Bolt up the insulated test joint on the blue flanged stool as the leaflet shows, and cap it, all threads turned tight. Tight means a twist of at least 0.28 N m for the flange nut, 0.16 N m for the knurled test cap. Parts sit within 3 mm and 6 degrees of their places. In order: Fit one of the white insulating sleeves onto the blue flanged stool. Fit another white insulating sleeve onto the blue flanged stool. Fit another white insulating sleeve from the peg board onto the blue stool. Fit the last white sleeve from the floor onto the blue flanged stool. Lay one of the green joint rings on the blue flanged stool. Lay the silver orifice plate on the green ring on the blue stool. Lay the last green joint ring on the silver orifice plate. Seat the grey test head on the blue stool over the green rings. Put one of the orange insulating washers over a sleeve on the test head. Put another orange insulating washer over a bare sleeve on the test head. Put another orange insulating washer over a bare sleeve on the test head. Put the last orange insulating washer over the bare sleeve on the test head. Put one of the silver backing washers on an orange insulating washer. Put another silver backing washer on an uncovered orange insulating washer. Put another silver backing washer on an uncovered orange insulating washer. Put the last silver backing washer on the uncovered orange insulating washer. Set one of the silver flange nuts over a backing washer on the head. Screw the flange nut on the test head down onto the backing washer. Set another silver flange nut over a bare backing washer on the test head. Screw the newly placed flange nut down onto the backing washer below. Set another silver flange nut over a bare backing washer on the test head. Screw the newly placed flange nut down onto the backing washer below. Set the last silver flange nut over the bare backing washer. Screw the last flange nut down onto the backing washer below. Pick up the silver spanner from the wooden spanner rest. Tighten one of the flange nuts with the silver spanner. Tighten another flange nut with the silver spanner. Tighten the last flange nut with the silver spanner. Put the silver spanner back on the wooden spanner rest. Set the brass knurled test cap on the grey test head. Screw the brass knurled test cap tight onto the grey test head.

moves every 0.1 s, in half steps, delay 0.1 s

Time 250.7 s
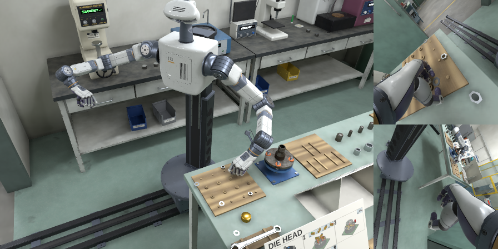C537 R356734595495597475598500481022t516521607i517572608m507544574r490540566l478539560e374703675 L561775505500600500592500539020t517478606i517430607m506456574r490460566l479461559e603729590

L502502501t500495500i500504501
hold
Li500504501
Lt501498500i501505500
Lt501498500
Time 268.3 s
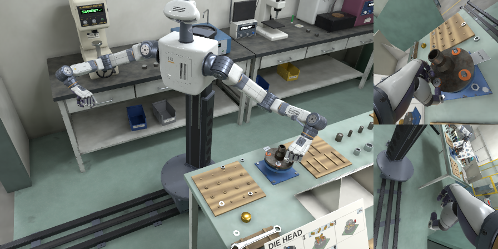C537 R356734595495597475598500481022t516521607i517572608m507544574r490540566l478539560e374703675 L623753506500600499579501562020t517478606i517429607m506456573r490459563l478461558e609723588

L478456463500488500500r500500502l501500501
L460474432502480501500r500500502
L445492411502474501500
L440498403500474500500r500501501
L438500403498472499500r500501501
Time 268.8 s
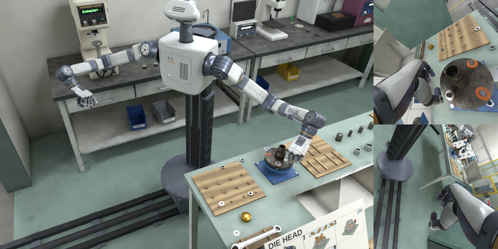C537 R356734595495597475598500480022t516521607i517572608m507544574r490540566l478539560e374703675 L617746495499600500571500570020t517478606i517429607m506456574r490459565l479461559e609722581

L433498408498472499500
L424500417500472500500
L416500424500472500500
L408500433498470499500
L402500440498470499500
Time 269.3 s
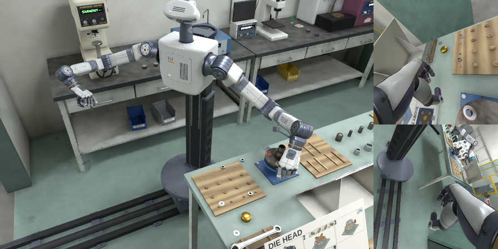C537 R357734595495597476598500481022t516521607i517572608m507544574r490540566l478539560e374703675 L597746472500600501551499586020t517478606i517429607m506456574r490460566l479461559e605724567

L400500445497472501500
L399502447499472502500
L397506455500472500500
L397514464500472500500
L396524477500472500500
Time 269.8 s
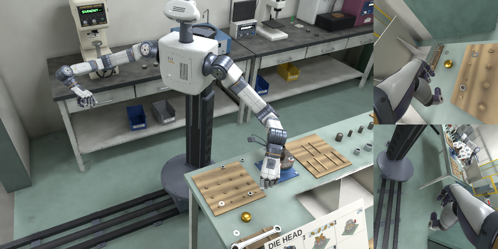C537 R357734595495597476598500481022t516521607i517572608m507544574r490540566l478539560e374703675 L572747460500600501528499596020t517478606i517429607m506456574r490460566l479461559e599726556

L395532487499472502500
L393538495499472502500
L395542501500472500500
L403542504500474500500
L414536503500476500500
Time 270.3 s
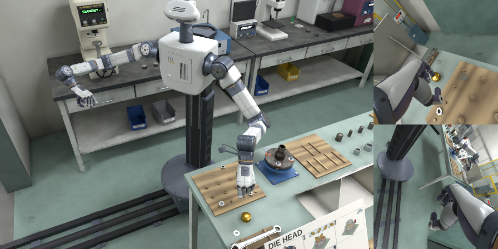C537 R357734595495597476598500481022t516521607i517572608m507544574r490540566l478539560e374703675 L547756458500600501505499600020t517478606i517429607m506456574r490460566l479461559e585734550

L437528503500482500500
L460516501500490500500
L482508500500496500500
hold
hold
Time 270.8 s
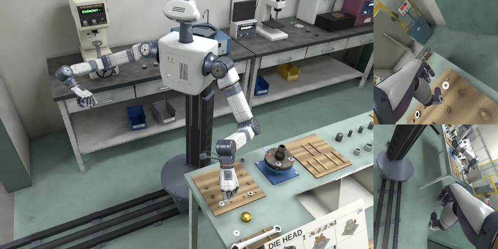C537 R356734595495597475598500481022t516521607i517572608m507544574r490540566l478539560e374703675 L535760458499600500494499600020t517478606i517429607m506456574r490460566l479461559e577738549

hold
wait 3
L499518502
L501536503498500499500
L501556503
L499562502
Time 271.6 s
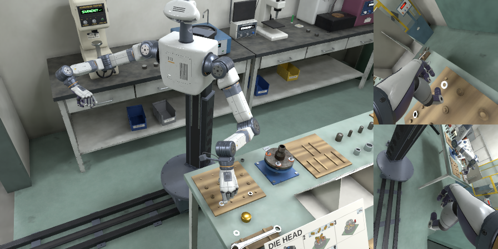C537 R356734595495597475598500480022t516521607i517572608m507544574r490540566l478539560e374703675 L535764458500600500494500600020t517478606i517429607m506456574r490460566l479461559e577739550

L499558502
L499542502
L500522500
L500508500
hold
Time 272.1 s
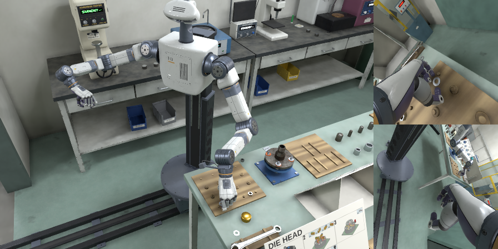C537 R356734595495597475598500481022t516521607i517572608m507544574r490540566l478539560e374703675 L535775458500600500494500600020t517478606i517429607m506456574r490460566l479461559e576741554

Lt501495500i501504501
hold
Li500504501
Lt500498500i500505500
Li500505500
